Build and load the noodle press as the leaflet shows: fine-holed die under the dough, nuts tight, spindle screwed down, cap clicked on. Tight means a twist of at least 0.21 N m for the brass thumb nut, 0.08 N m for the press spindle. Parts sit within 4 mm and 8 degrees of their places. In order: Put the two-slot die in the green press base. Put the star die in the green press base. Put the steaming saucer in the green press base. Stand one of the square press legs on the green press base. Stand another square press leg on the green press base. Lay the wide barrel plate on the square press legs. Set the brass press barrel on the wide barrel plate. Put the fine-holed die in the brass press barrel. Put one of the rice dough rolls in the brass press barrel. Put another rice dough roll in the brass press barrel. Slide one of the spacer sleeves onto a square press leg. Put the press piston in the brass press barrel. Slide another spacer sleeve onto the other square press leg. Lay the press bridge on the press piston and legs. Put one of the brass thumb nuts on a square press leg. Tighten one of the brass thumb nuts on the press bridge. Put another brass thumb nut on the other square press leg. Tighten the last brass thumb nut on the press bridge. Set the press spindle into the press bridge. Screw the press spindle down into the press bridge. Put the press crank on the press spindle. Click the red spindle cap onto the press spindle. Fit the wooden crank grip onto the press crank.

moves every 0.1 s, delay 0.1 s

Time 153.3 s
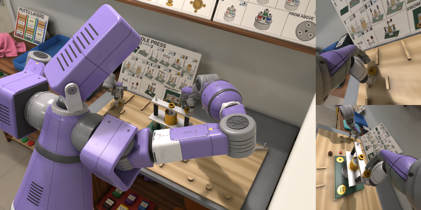C541 R534717493500600499461501592031t515524625i523569626m506570625r490540566e557659400 L455764563500600500487501401054t515488625i523419626m507419626r490459566e383686524

hold
R500500500500500500500
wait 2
Rt500506500i500494500m500496500
R500500500500499500500
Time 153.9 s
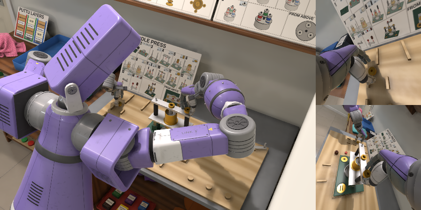C541 R534717493500600500451500587031t515524625i523569626m506570625r490540566e557660401 L455764563501600500487501401054t515488625i523419626m507419626r490459566e383686524

Rt500506500i500494500m500496500
R500500501500502500500t500500499i500499499m500495500
R500500501500510500500t500505499i500497499m500499500
R500500500500518500500t501512497i499494499m500497499r500500498
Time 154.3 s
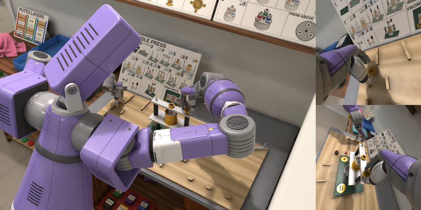C541 R534717493500600500451500587025t515526625i524565626m506566625r490540566e557660401 L455764563501600500487500401054t515488625i523419626m507419626r490459566e383686524

R500500499500529500500t502518495i499492498m500496497r500500497
R500500500500537500500t503516496m500494498
R500500500499542500500t503516495i499491497m500493497r500500497e500502501 Le500500501
R500500501500546500500t503517495i498490497m500492497r500500497
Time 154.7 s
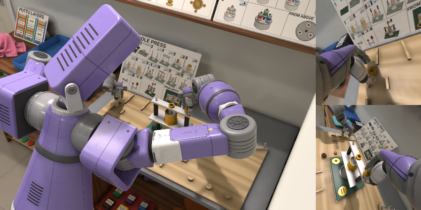C541 R534718493500600499487501599022t514528624i524565626m506566625r490540563e556657398 L455764563501600500487501401054t515488625i523419626m507419626r490459566e383686524

R500500501500549499500
R500499501500554499500r500500497 L500499501500500500500
R501500501500556499500 L500500500
R501500501500558499500r500501497e487490553
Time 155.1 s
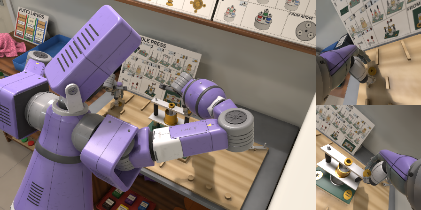C541 R534718493499600499554501584022t515528624i524565626m506565625r490540560e556657406 L455764563500600500487500401054t515488625i523419626m507419626r490459566e382686524

R500500501500559499500
R500500500499558499500e480495553
R500500500499559500500r500501499e476490549
R500500499499558500500e471477543
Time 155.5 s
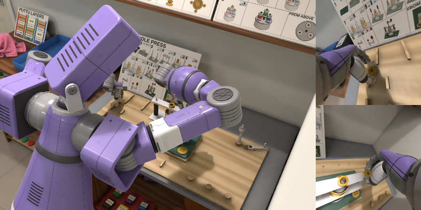C541 R534718494500600501599500517022t515528624i524565625m506565625r490541557e550654427 L455764563500600500487500401054t515488625i523419626m507419626r490459566e383686524

R500500499498556500500e469477539
R500499499498549500500m500493498r499501499e474484530
R500499500499536500500e481491521
R500499500500520500500
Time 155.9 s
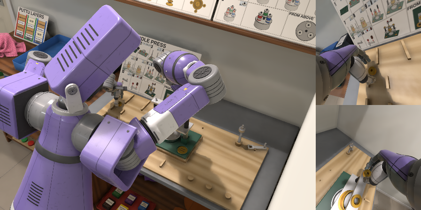C541 R534718493500600500582500443022t515528624i524565626m506565625r490542556e539647443 L454764563500600500487500401054t515488625i523419626m507419626r490459566e383686524

hold
L500500500
hold
R500500500t503514497i499492498m500494498
Rt501505499i500497499m500498499
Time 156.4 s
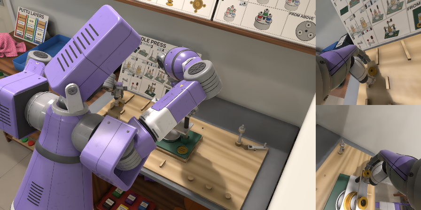C541 R534718493500600500571500429022t515528625i524565626m506565625r489543556e537646445 L455764563500600500487500401054t515488625i523419626m507419626r490459566e383686524

Rt500499500i500501500m500501500
R500500500500493500500t500499500
R500500500500482500500t500499500i499502500m500502500e503493493
R501500500500466500500t500498500i500502500m500503500
R500499500500452500500t500497500i500503500m500503500e512487475
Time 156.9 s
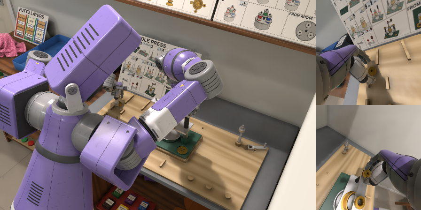C541 R534718494500600500582500443027t515526625i524567626m506568625r489543556e538645444 L455764563500600500487500401054t515488625i523419626m507419626r490459566e383686524

R500500500500444500500
R500500500500442500500e520494461
R500499500500443501500t500500499i500501500r500499504
R499500500500442501500t500501500r501499505
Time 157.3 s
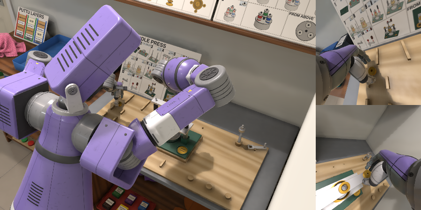C541 R534718494500600499598500519032t515523625i524569626m506570625r489543556e544641432 L455764563500600500487500401054t515488625i523419626m507419626r490459566e383686524

R499501499501443501500r501499505e525522446
R500500499501443501500r500499506
R501499499501446501500r500499505e514518452
R501499500501451501500r500499504
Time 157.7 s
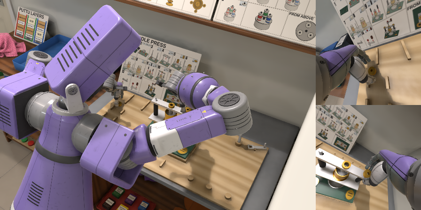C541 R534718493500600499553501585031t515524625i524570626m506570625r490541563e553648410 L455764563500600500487500401054t515488625i523419626m507419626r490459566e383686524

R501500500501454501500
R501501500500459501500
R502500501500461501500e504515494
R501499501501464501500e505522500 Le499500500
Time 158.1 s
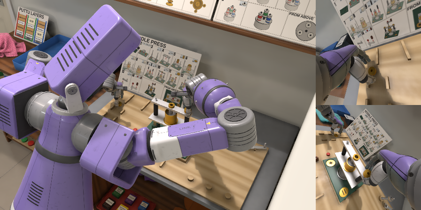C541 R534718493501600499492501600031t515524625i524570626m506570625r490540566e555652400 L455764563500600500487500401054t515488625i523419626m507419626r490459566e383686524

R501500500501467501500
R501499500501475501500
R500501500500486500500
hold
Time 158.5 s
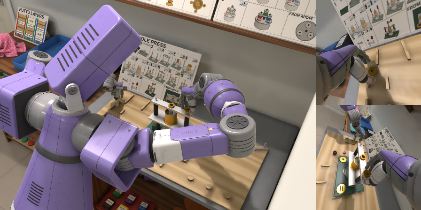C541 R534717493500600500452500588031t515524625i524570626m506570625r490540566e557659401 L455764563500600500487500401054t515488625i523419626m507419626r490459566e383686524

hold
hold
Rt500506500i500494500m500495500
hold
Rt500506500i500494500m500495500
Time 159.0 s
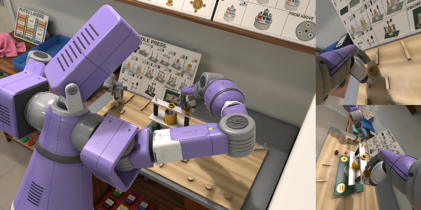C541 R534718493500600500451500587029t515525625i524569626m506569625r490540566e557659401 L455764563500600500487500401054t515488625i523419626m507419626r490459566e383686524

R500500501500502500500t500503499i500498499m500499499
R500500501500509500500t501509497i499496498m500497498r500500499
R500500500500518500500t501515496i499493498m500494498r500500497
R500500499500528500500t502518495i498492498m500493498
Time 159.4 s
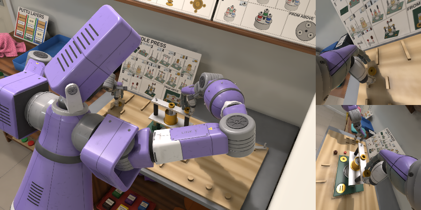C541 R534718494500600500455500589024t515527625i524565625m506566625r490540566e557659401 L455764563500600500487500401054t515488625i523419626m507419626r490459566e383686524

R500500500500535500500r500500497
R499500500500540500500m499492497r500500497e500498501
R499500501500543500500
R500500501500548500500i499491498r500500497
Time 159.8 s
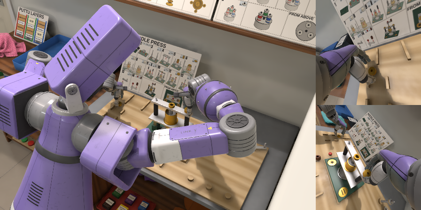C541 R534718493500600499500501600022t514528624i524565625m506566625r490540562e556656399 L455764563500600500487500401054t515488625i523419626m507419626r490459566e382686524

R501499501500552500500
R501500501500555500500t504516496m500493498r500501497
R501500501500557499500
R500500501499560499500
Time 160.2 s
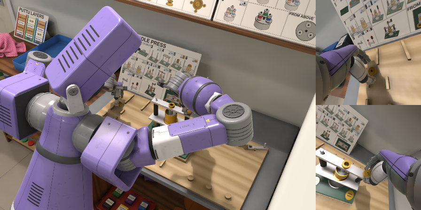C541 R534718493499600500566501575022t514528624i524565626m506565625r490540558e555655410 L455764563500600500487500401054t515488625i523419626m507419626r490459566e382686525

R500500501499559499500t503517495r500501499e480495555
R500500500499558500500e477495550
R500500499499558500500e473485544
R500501499498558500500r500501499e471483540
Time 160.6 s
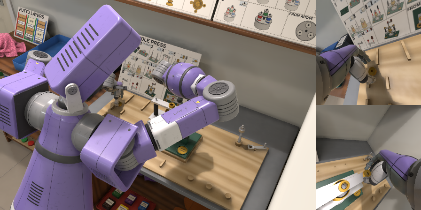C541 R534718494499600501600501501022t514528624i524564626m506565625r490542557e548652431 L455763563501600500487501401054t515488625i523419626m507419626r490459566e383685524

R500500499498551500500e473485533
R500500500499539500500e481492522
R500500500500523500500
R500500500500510500500
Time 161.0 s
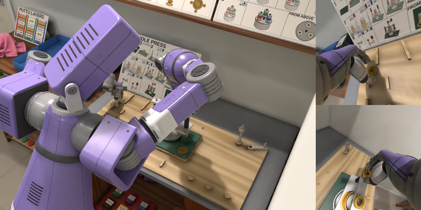C541 R534718494500600500577500436022t514528624i524564626m506565625r490543556e538647444 L455764563500600500487500401054t515488625i523419626m507419626r490459566e383686524

hold
hold
R500500500500500500500t502511497i499494498m500496498
R500500500500499500500t500503500i500499500m500499500
R500500500500492500500t500499500i500501500m500501500
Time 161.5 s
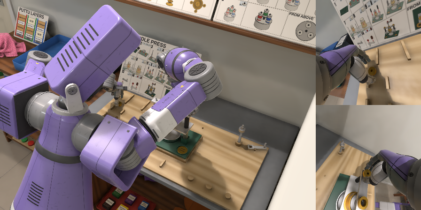C541 R534718494500600500570500429022t514528624i524565626m506565625r490543556e538647445 L455764563500600500487500401054t515488625i523419626m507419626r490459566e383686524

R500500500500481500500t500499500i500502500m500501500
R500500500500464500500t500499500i500502500m500502500e508490484
R501500500500450500500t500498500i500503500m500503500
R500500499500444500500t500497500i500503500m500504500e517489466
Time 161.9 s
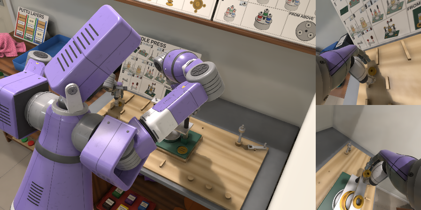C541 R534718494500600500587500451026t514526625i524567626m506567625r490543556e539645442 L455764563500600500487500401054t515488625i523419626m507419626r490459566e383686524

R500501499500442501500m500502500
R500499500500442501500e522499453
R500499500500443500500i500501500m500499500r500499504
R499500500500442500500t500501500r500498506e525519444
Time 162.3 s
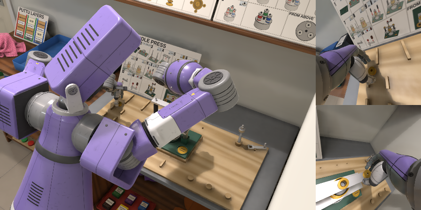C541 R534718494500600499595501530032t514523625i524569626m506570625r490543556e547642426 L455764563500600500487500401054t515488625i523419626m507419626r490459566e383686524

R500501499501443501500t501501500i499500500r500497507
R501500499501447501500r500499505
R501500499501451501500m501500500r500500504
R500500500500455501500e503507478
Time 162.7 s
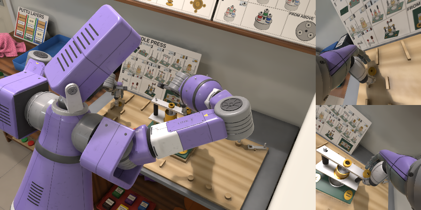C541 R534718493500600499544501590031t515524625i524570626m506570625r490540563e555650405 L455764563500600500487500401054t515488625i523419626m507419626r490459566e383686524

R501500500500459501500r500500502
R502499501501461501500e504515495
R501500501501464502500e505525500 Le499502500
R501500500500467501500
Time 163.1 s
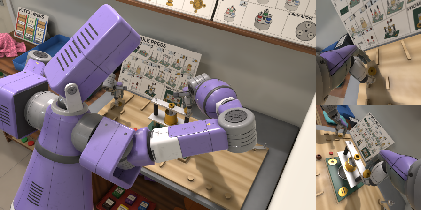C541 R534718493501600499484501599031t515524625i523570626m507570625r490540566e556654399 L455764563500600500487500401054t515488625i523419626m507419626r490459566e383686524

R500499500500476500500
R500501500500488500500
hold
hold
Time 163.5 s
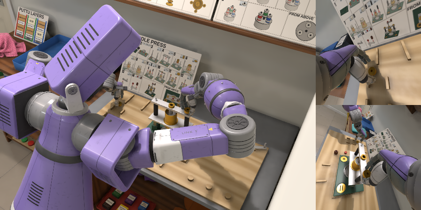C541 R534718493500600499451501587031t515524625i523570626m507570625r490540566e557660401 L455764563500600500487500401054t515488625i523419626m507419626r490459566e383686524

R500500500
Rt500506500i500493500m500495500
hold
Rt500506500i500493500m500495500
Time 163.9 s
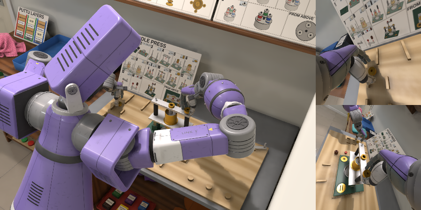C541 R534718493500600499452501587026t515526625i524567626m507567625r490540566e557660401 L455764563500600500487500401054t515488625i523419626m507419626r490459566e383686524

Rt500504499i500497499m500499500
R500500500500504500500t501510497i499495498m499497498r500500499
R500500500500512500500t501516495i499492497m499494497r500500497
R500500500500523500500t502519495i499490497m499492497
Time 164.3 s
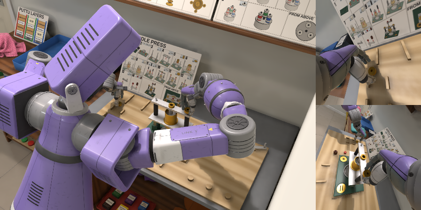C541 R534718493500600499455501589024t515527625i524565626m506566625r490540566e557660401 L455764563500600500487500401054t515488625i523419626m507419626r490459566e383686524

R500500500500533500500t502517495r500500497
R500500500500538500500t503515496i498492498m500493498r500500497
R499500500500542500500t503516495i498491497m500493497e500502504 Le500501500
R500500501500545500500r500500497
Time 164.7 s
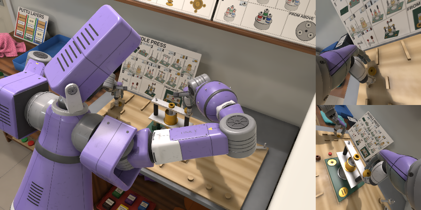C541 R534718493500600499501501600022t514528624i524565626m506566625r490540561e556657399 L455764563500600500487500401054t515488625i523419626m507419626r490459566e383686524

R501500501500549500500
R500500501500553500500t504517496r500501497
R500500501500557499500e490489549
R501500501500559499500
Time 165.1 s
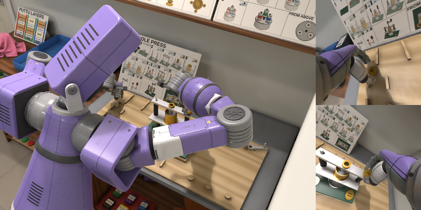C541 R534718493499600500567501574022t514528624i524564625m506565625r490541558e556657407 L455764563500600500487500401054t515488625i523419626m507419626r490459566e382686524

R501500501499558499500t504517495r500501498e482491554
R500500500499558500500
R500500500499559499500e474488549
R500500500498558500500e471479542
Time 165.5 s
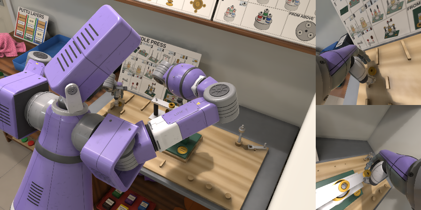C541 R534718494499600501600501501022t514528624i524564625m506565625r490542556e550654429 L455764563500600500487500401054t515488625i523419626m507419626r490459566e382686524

R500500500498555500500e470476535
R500500499499546500500e478489526
R500499500500531499500e486494515
R500500499499516500500
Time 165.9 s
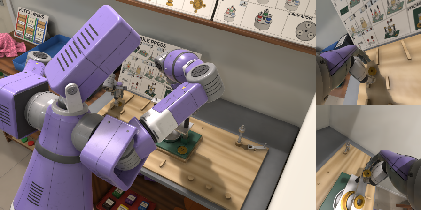C541 R534718494500600500576500436022t514528624i524564625m506565625r490542556e539647443 L455764563500600500487500401054t515488625i523419626m507419626r490459566e382686524

hold
R500500500500501500500
hold
hold
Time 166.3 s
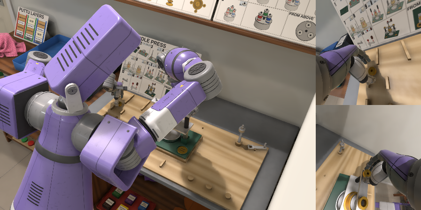C541 R534718494500600500570500429022t514528624i524564625m506565625r490542556e537647445 L455764563500600500487500401054t515488625i523419626m507419626r490459566e383686524

Rt503511498i498494499m500496499r500501500
R500500500500498500500t501503500i500499500m500499500r500501500
R500500500500491500500t500499500i500501500m500501500r500499500
R500500500500481500500t500499500m500501500r500499500
R500500500500465500500t500498500i500502500m500502500e509491484
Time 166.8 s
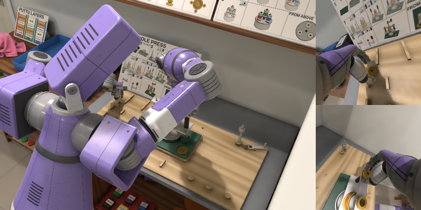C541 R534718494500600500577500436025t514526625i525566626m506567625r490542556e538646445 L455764563500600500487500401054t515488625i523419626m507419626r490459566e383686524

R500500500500452500500i500502500m500502500
R500500500500444500500t500498500i500503500m500503500e516490468
R500501499500442501500m500501500
R500499499500442501500e522499453
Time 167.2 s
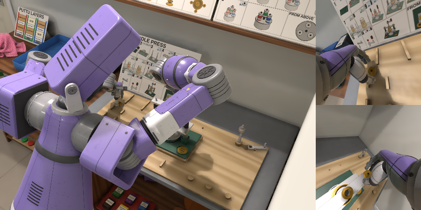C541 R534718494500600499600500500030t514524625i524568626m506569625r490542556e542643435 L455764563500600500487500401054t515488625i523419626m507419626r490459566e383686524

R499499500500442501500i500501500r500499503
R499500500501442500500r500499505e524519445
R500500500501444501500r500499505
R501500499501448501500t501500500m501501500r500499506
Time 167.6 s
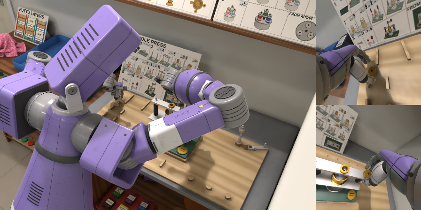C541 R534718494500600499567501574031t514523625i524569626m506569625r490541560e552646415 L455764563500600500487500401054t515488625i523419626m507419626r490459566e382686524

R501500499501451501500i499500500r500499505
R501500500500455501500r500500504
R501500501500459501500
R501500501501462501500e504514495
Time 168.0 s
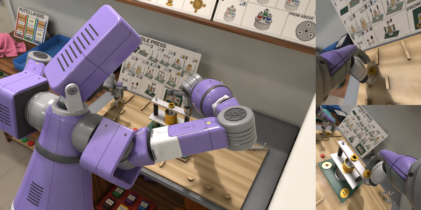C541 R534718493501600499504501600031t515523625i524569626m507570625r490540565e555652401 L455764563500600500487500401054t515488625i523419626m507419626r490459566e382686524

R501500500501464501500e504523499
R501500500500467501500
R501500500500476501500
R500498501501488500500
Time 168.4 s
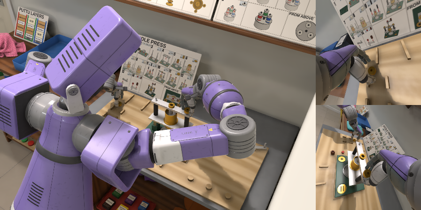C541 R534718493500600499457501590031t515523625i523569626m507570625r490540566e557659400 L455764563500600500487500401054t515488625i523419626m507419626r490459566e382687524

hold
hold
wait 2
Rt500505500i500497500m500497500
Rt500507500i500494500m500495500
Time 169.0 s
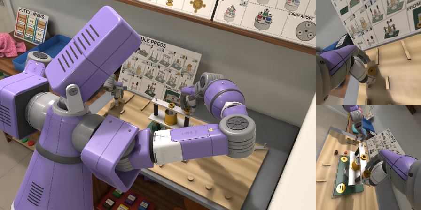C541 R534718493500600500451500587031t515523625i523569626m507570625r490540566e557660401 L455764563500600500487500401054t515488625i523419626m507419626r490459566e382687524

hold
R500500500500502500500t500501499i500499500m500495500
R500500500500509500500t500505498i500497499m500499499
R500501500500518500500t501512497i499494498m500497498r500500499
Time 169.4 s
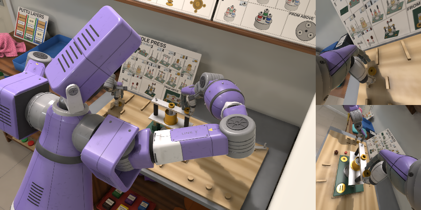C541 R534718493500600500452500588025t515526625i524566626m507566626r490540566e557660401 L455764563500600500487500401054t515488625i523419626m507419626r490459566e382687524

R500500500500528500500t502518496i499492498m499495498r500500497
R499500500499535500500m499494498
R499500500499539500500t503516496i499492498m499493498r500500497e499498501 Le500500499
R500500501500544500500t503517495i498490497m500492497r500500497
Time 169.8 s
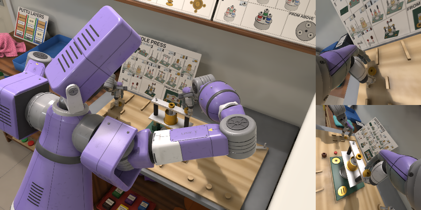C541 R534718493500600499486501599023t514528624i524566626m506566625r490540563e557657399 L455764563500600500487500401054t515488625i523419626m507419626r490459566e382687524

R500500501501548500500
R500500501500551499500r500500497
R500500501500556499500t504517495
R500500501500558499500r500501497e488490552
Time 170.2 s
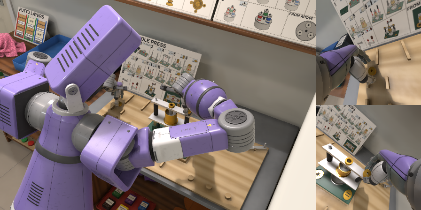C541 R534718493499600499550501586022t514528624i524565626m506565625r490540560e556657406 L455764563500600500487500401054t515488625i523419626m507419626r490459566e382687524

R501500501500558499500
R501500501499559499500e480495555
R500500500499559500500m500494498r500501499e476491551
R499500500499559500500e472483546
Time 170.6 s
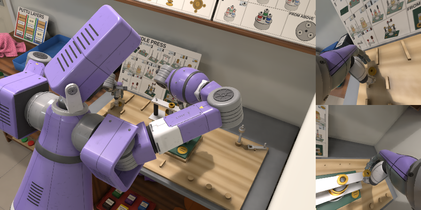C541 R534718494499600500597500522022t515528625i523565625m506565625r490541557e551654426 L455764563500600500487500401054t515488625i523419626m507419626r490459566e382686524

R500500499498558500500e471481539
R500500499498551500500r500501499e474485531
R500500500499539500500
R500500500499523500500
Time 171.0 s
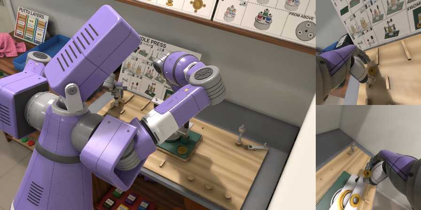C541 R534718494500600500584500446022t515528625i523565625m507565625r490542556e540647442 L455764563500600500487500401054t515488625i523419626m507419626r490459566e382686524

R500500499500510500500
hold
hold
Rt503516496i499491498e497494501
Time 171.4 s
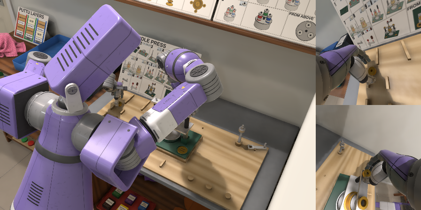C541 R534718493500600500570500429023t515528625i523565625m507565625r490543556e538648445 L455764563500600500487500401054t515488625i523419626m507419626r490459566e382686524

R500500500499499500500t501507498i500496499m500497499
R500500500499491500500t500499500i500501500m500501500e496488499
R500500501500481500500t500499500
R500500500500464500500t500499500i499502500m500502500
